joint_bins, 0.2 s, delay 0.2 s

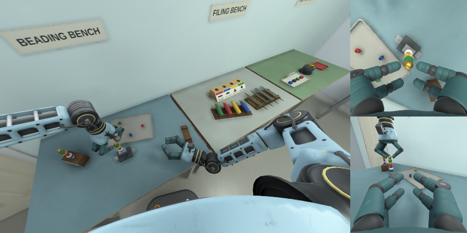R joints 61 50 -129 115 -94 -52 -127, 360 -24 97, 56 83 0, 83 -56 -1, 18, tips 19 -17 132, 19 17 131, -19 17 131, -19 -17 131. L joints 104 56 -120 119 -92 70 -154, 406 212 119, 0 0 -100, -81 59 0, 24, tips 19 20 109, 19 -20 109, -19 -17 109, -19 16 109. Torso joints 705. Base. Camera 126 -16 618, 59 -13 -79, -21 -98 0

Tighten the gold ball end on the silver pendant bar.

127 126 128 125 127 127 129 44 128 128 128 128 128 128 128 128 128 128 128 128 125 130 129 133 124 128 217 53 128 128 128 128 128 128 128 128 128 128 128 128 131 128 128 128
